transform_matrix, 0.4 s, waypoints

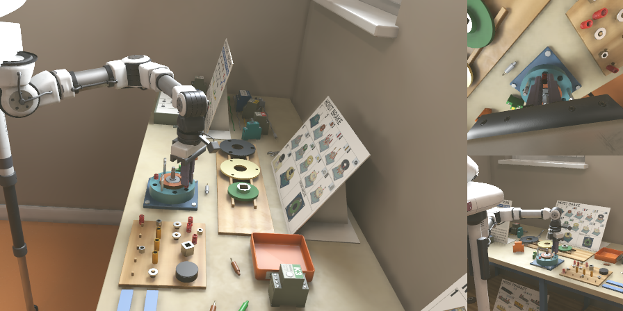R 722 -142 77, 0 0 -100, -52 -86 0, 11. Base. Camera 692 -1167 684, 13 88 -45, 99 -9 11
matrix: 0.856 -0.517 -0.001 0.722 -0.517 -0.856 -0.001 -0.142 0.000 0.001 -1.000 0.077; gripper: 0.011
base: 0.000 0.000 0.000

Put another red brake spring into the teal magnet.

matrix: 0.852 -0.524 0.000 0.722 -0.524 -0.852 -0.001 -0.143 0.000 0.001 -1.000 0.072; gripper: 0.009
